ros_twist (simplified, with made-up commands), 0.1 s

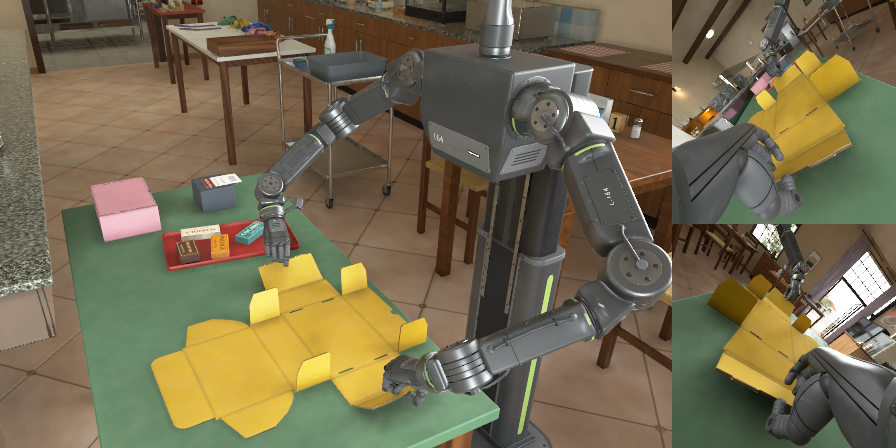R 425 -260 42, 5 17 -98, 25 95 18, 12, tips 15 24 88, 14 59 92, 5 37 62, -8 34 55, -18 33 50. L 423 257 42, 5 -17 -98, -25 95 -18, 11, tips 15 -24 87, 14 -59 91, 5 -37 62, -8 -34 56, -18 -33 50. Base. Camera 902 884 796, -43 -78 -46, -88 48 0

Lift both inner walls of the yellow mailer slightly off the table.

right_twist: {linear: {x: 0.005, y: 0.060, z: 0.048}, angular: {x: -0.03, y: 0.09, z: -0.12}}
right_gripper: {position: 0.013}
right_thumb: {thumb_x: -0.006, thumb_y: -0.008, thumb_z: 0.013}
right_index: {index_x: 0.000, index_y: 0.000, index_z: 0.000}
right_middle: {middle_x: 0.000, middle_y: 0.000, middle_z: 0.000}
right_ring: {ring_x: 0.000, ring_y: 0.000, ring_z: 0.000}
right_little: {little_x: 0.000, little_y: 0.000, little_z: 0.000}
left_twist: {linear: {x: -0.001, y: 0.032, z: -0.001}, angular: {x: 0.00, y: 0.00, z: 0.00}}
left_gripper: {position: 0.016}
left_thumb: {thumb_x: -0.006, thumb_y: 0.029, thumb_z: 0.019}
left_index: {index_x: -0.005, index_y: -0.014, index_z: 0.000}
left_middle: {middle_x: 0.000, middle_y: 0.000, middle_z: 0.000}
left_ring: {ring_x: 0.000, ring_y: 0.000, ring_z: 0.000}
left_little: {little_x: 0.000, little_y: 0.000, little_z: 0.000}
cmd_vel: {linear: {x: 0.000, y: 0.000}, angular: {z: 0.00}}
